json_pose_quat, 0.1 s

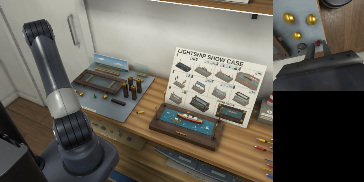R 372 420 40, 0 0 -100, -100 -1 0, 28. Base. Camera -265 -458 877, 65 39 -66, 47 -88 -6
{"arm": {"position": [0.372, 0.420, 0.040], "rotation": [0.001, -0.712, 0.702, 0.001], "gripper": 0.028}, "base": [0.000, 0.000, 0.000]}

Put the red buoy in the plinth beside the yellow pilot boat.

{"arm": {"gripper": 0.000}, "base": [0.000, 0.000, 0.001]}
